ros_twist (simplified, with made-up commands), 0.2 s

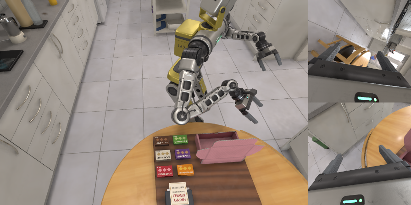R 439 -223 938, 85 0 -53, 0 -100 0, 110. L 442 219 922, 69 -44 -57, 48 -30 82, 110. Base. Camera 283 -943 1702, -35 53 -78, 86 52 -3

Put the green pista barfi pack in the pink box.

right_twist: {linear: {x: 0.000, y: 0.000, z: 0.000}, angular: {x: 0.00, y: 0.00, z: 0.00}}
right_gripper: {position: 0.110}
left_twist: {linear: {x: 0.000, y: 0.000, z: 0.000}, angular: {x: 0.00, y: 0.00, z: 0.00}}
left_gripper: {position: 0.110}
cmd_vel: {linear: {x: 0.035, y: 0.001}, angular: {z: -0.53}}
